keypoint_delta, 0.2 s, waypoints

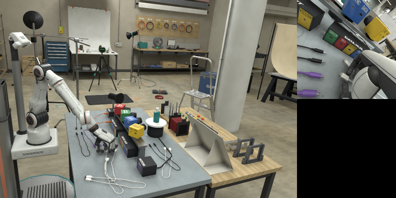R -222 837 1316, 2 100 -9, 99 0 17, 13, tips 24 42 155, 24 91 156, 9 62 105, -14 57 94, -30 56 84. Base. Camera 836, 2 31 95, 100 -8 0

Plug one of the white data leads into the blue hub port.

R502500508496499487505499487t501500500i500500500m500500500r500500499l500500500 B501500500
